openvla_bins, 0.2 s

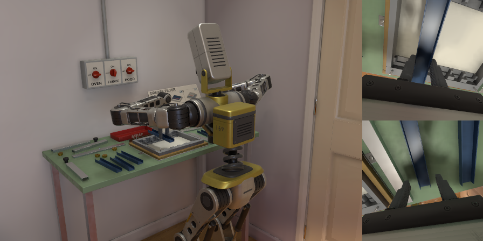R 195 52 2002, 3 96 27, 85 -16 50, 55. L -94 82 1812, -2 95 32, 77 -19 61, 31. Base. Camera 652, -3 -96 -27

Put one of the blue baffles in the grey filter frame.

128 128 128 128 128 128 128 157 127 149 129 130 129 0 128 128 128
